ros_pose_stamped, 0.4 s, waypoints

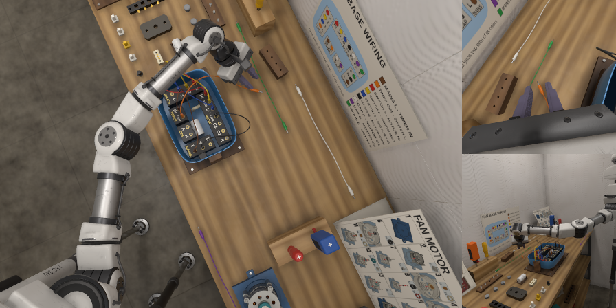R 919 20 943, 7 -62 -78, -99 -13 1, 26. Base. Camera 621 -109 1943, 8 5 -100, 58 -82 0
pose: {position: {x: 0.9192, y: 0.0203, z: 0.9432}, orientation: {x: 0.709, y: -0.623, z: 0.245, w: 0.220}}
gripper: {position: 0.0262}
base: {forward: 0.0000, left: 0.0000, turn_left: 0.000}

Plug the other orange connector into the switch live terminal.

pose: {position: {x: 0.9207, y: 0.0149, z: 0.8770}, orientation: {x: 0.716, y: -0.583, z: 0.297, w: 0.244}}
base: {forward: 0.0000, left: -0.0001, turn_left: 0.000}
